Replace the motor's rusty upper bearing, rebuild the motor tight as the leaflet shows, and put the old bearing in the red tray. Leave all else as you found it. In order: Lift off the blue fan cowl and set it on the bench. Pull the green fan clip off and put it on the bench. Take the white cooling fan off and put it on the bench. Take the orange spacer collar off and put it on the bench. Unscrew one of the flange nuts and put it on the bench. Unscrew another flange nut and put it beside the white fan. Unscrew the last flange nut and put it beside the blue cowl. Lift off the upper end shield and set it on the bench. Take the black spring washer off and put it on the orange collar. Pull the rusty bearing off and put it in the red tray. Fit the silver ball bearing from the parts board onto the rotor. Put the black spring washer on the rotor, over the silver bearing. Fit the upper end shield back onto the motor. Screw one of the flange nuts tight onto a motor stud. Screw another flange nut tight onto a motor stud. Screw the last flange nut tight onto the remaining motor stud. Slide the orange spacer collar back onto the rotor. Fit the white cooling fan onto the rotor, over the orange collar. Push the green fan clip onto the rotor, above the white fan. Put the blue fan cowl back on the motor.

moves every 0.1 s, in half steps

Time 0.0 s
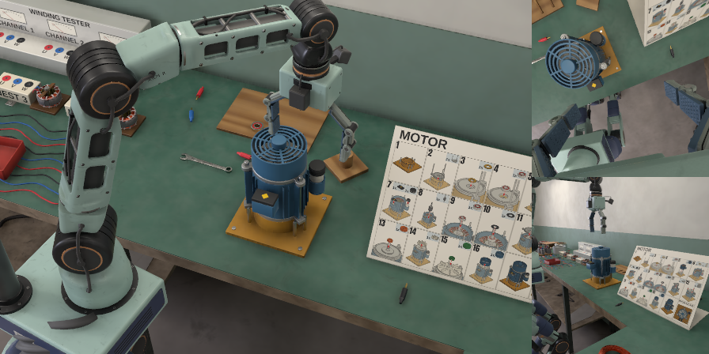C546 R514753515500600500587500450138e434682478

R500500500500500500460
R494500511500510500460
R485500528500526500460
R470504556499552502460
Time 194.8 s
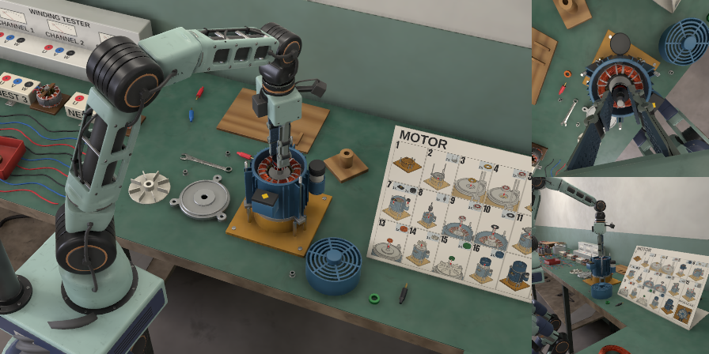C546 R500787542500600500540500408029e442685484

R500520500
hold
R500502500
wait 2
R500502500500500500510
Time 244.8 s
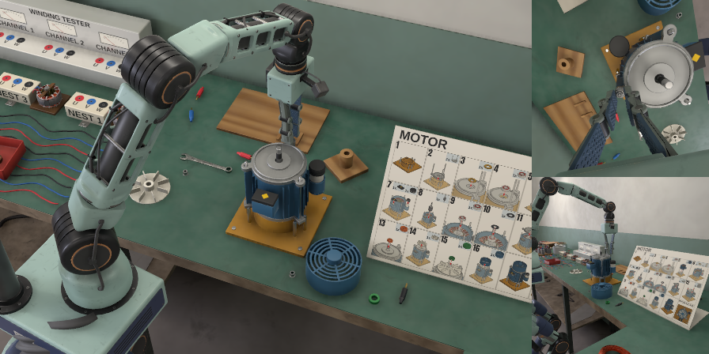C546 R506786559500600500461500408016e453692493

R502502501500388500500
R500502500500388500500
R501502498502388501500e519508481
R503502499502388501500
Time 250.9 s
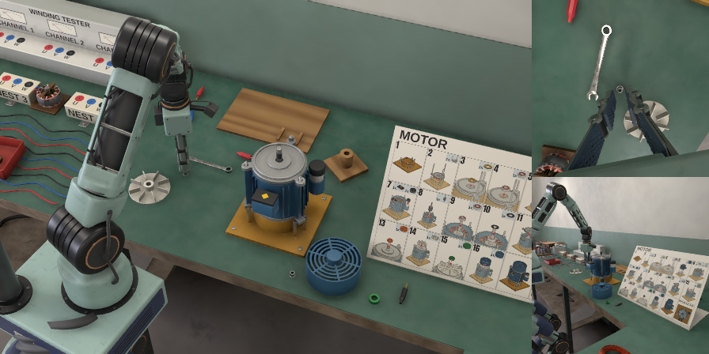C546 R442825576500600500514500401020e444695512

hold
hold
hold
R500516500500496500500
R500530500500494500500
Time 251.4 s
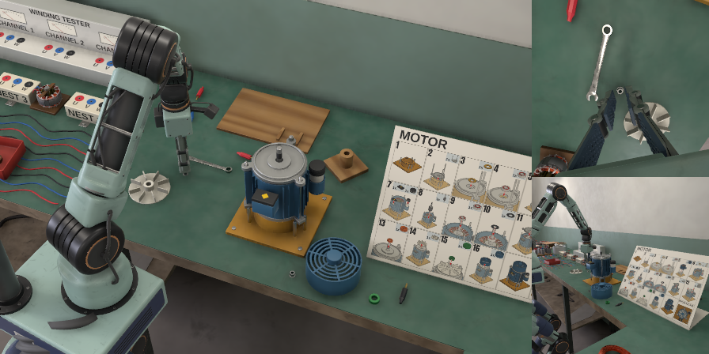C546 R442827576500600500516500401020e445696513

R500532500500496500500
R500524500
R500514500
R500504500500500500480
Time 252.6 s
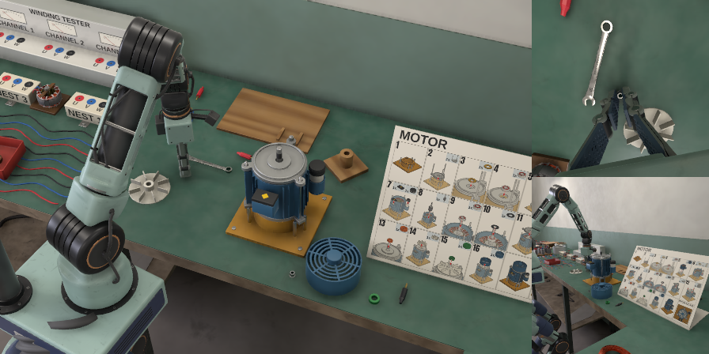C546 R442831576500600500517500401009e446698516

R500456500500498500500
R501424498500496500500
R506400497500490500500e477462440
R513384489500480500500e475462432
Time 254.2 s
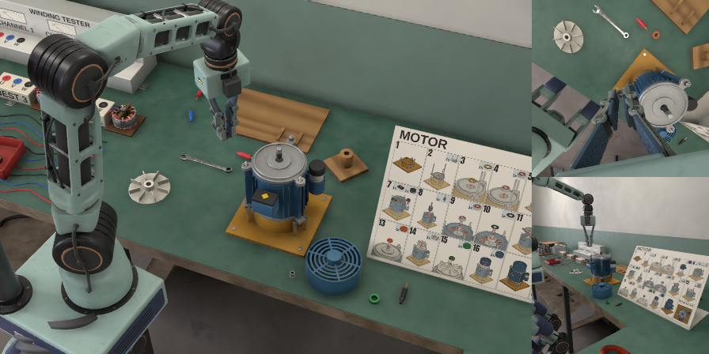C546 R474774547500600501581500559009e421680480

R552504449498398499500
R541512461500422500500
R527520476501450498500
R510516490499476497500
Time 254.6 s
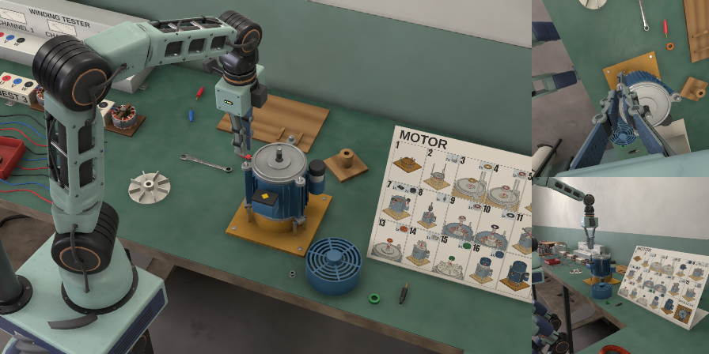C546 R482777539500600501542499591009e423680479

R502506496
hold
hold
R504512502
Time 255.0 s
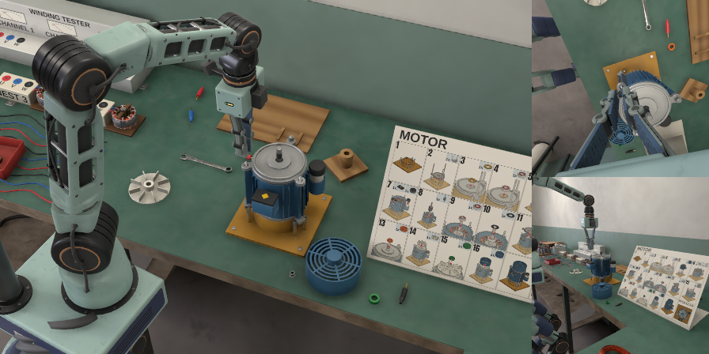C546 R482778539500600500541500591009e423680479

R505524503e526504494
R506530501e526504494
R503530499
R497524501
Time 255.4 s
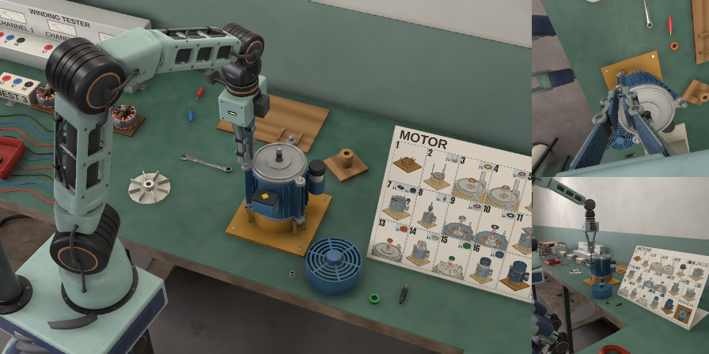C546 R482784540500600500541500591009e428681478

R500518500
hold
hold
R501502498500534500500
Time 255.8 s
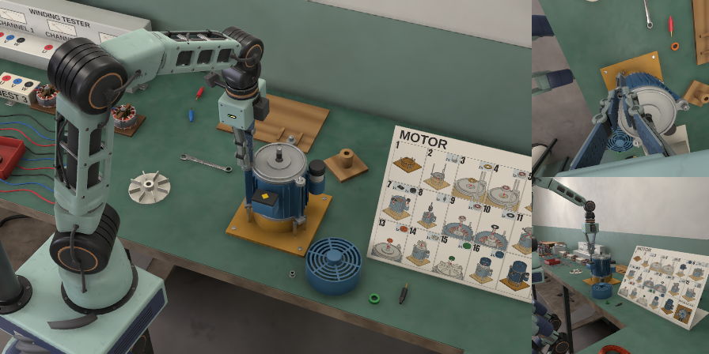C546 R482785540500600501544499590009e429681478

R501502498500570500500
R501502498498594499500
R501502498499606502500
R501502498499614502500
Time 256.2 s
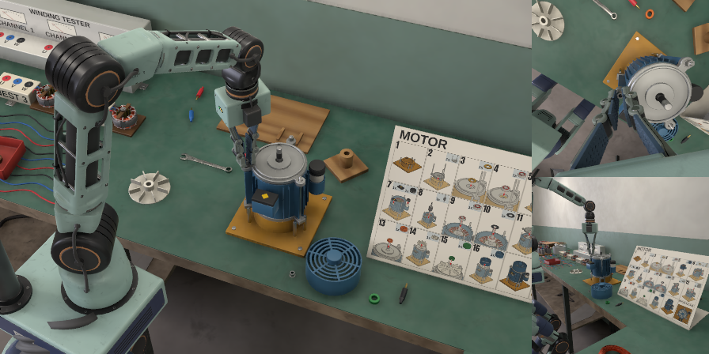C546 R482785540500600501592500538009e428681479

R500502500500614500500
R500502500498616499500
R500502500499614502500
R501502498500616500500
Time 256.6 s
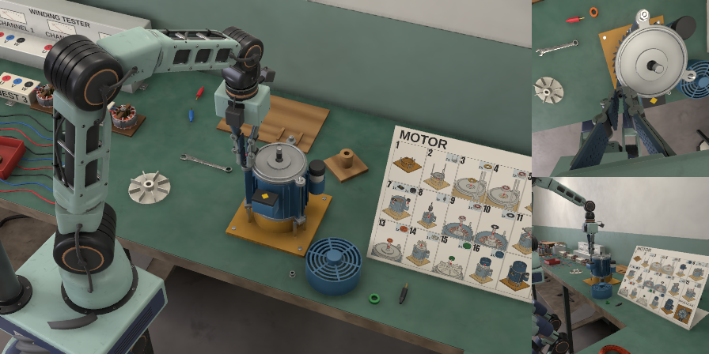C546 R482786540500600501589500454009e427681480

R501502498500616500500
R501502498500616500500
R500502500500614500500
R500502500500616500500
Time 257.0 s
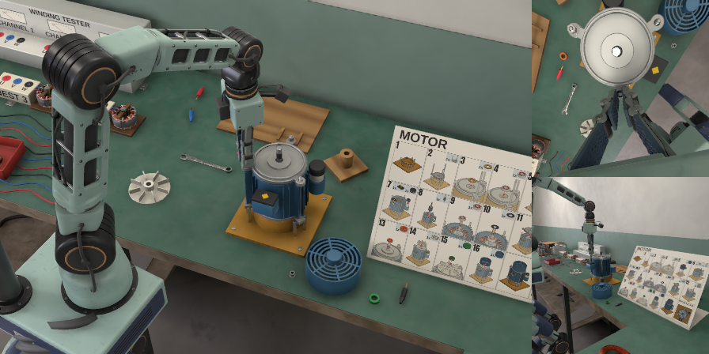C546 R482786540500600500522500402009e426681481

R500502500500614500500
R500502500500614500500
R500502500502614501500
R500502500500616500500
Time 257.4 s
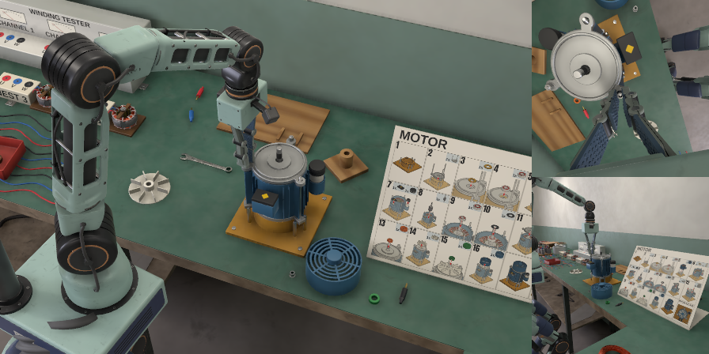C546 R482786540500600501440501420009e426681481

R500502500500612500500
R500502500500600500500
R500502500500584500510
R500502500500548500507
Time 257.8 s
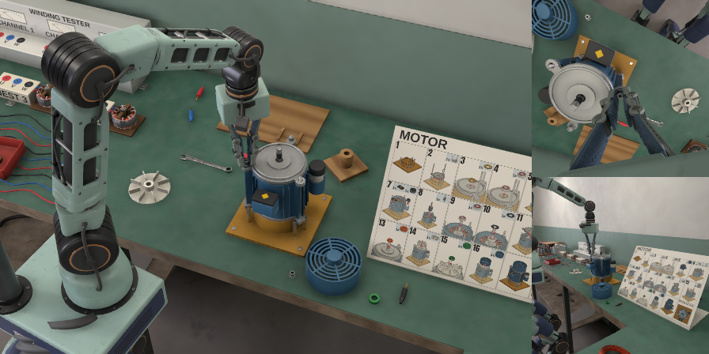C546 R482786540500600500403500475014e426681482

R500502500500516500500
hold
R500500500500494500500e504500493
R500500500500464500500
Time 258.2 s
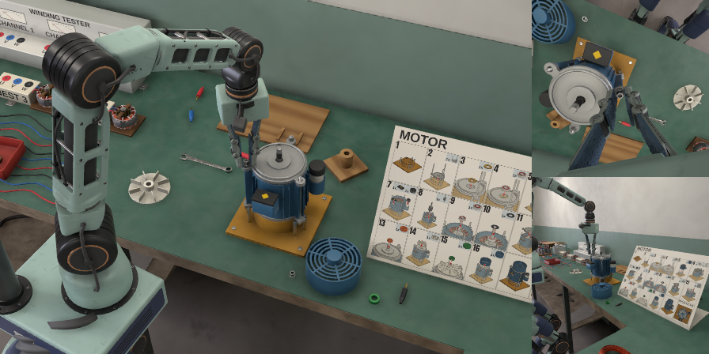C546 R482786540500600500404500473016e426681481

R501500498500432500500
R499500502500406500500
R500500500500390500500
R500500500502382501500
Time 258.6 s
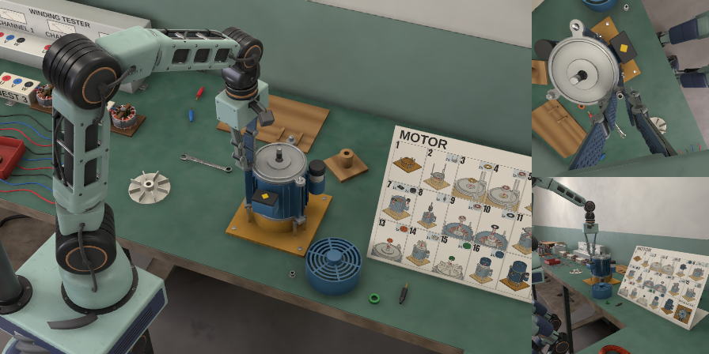C546 R482786540500600500447500415016e426681481

R500498500502384501500
R500498500500382500500
R500500500500382500500
R500500500500382500500
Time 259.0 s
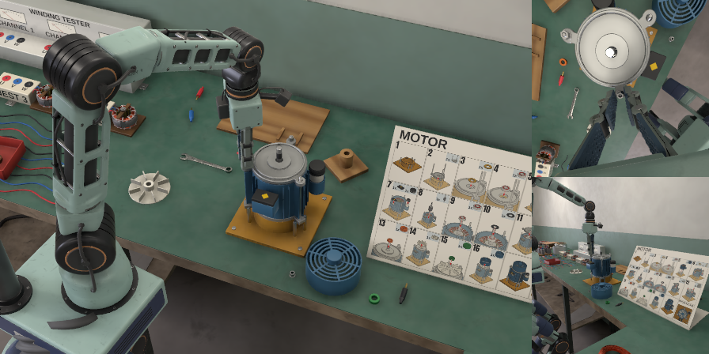C546 R482786540500600501533501405016e427681481

R500500500500384500500
R500500500500382500500e507500495
R500500500500384500500
R503500499500384500500
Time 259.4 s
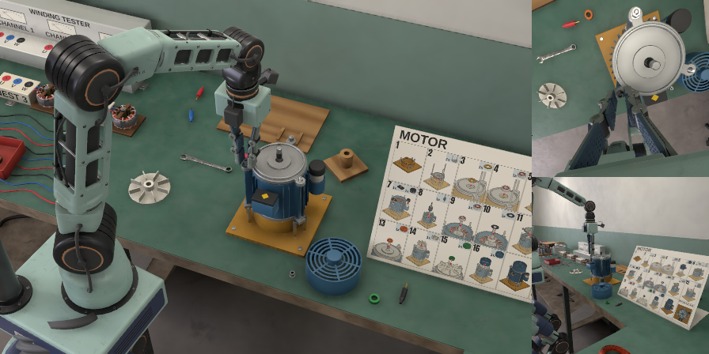C546 R482786540500600500594501466016e427681480

R500500500500384500500
R500500500500384500500
R500500500501382498500
R500500500501382498500
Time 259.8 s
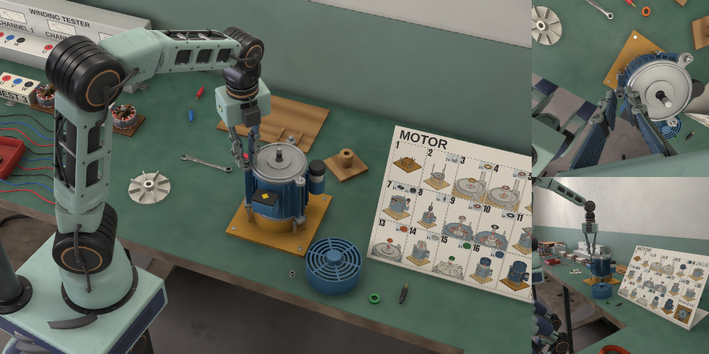C546 R482786540500600501586500551016e428681480

R500498500500386500500e506500492
R500498500500398500500
R500500500500416500484
R499500502500452500500
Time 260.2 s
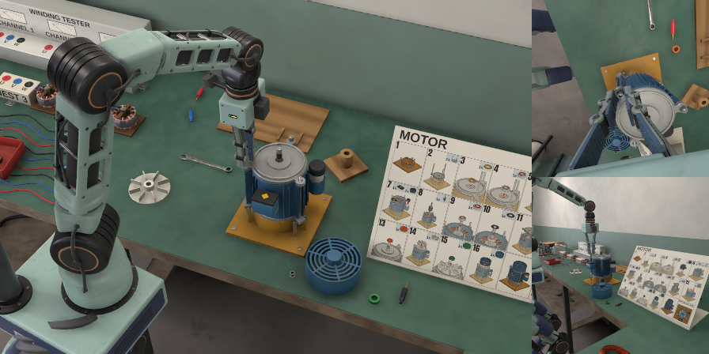C546 R482785540500600500532500595014e429681479

R500500500500484500500
hold
hold
hold
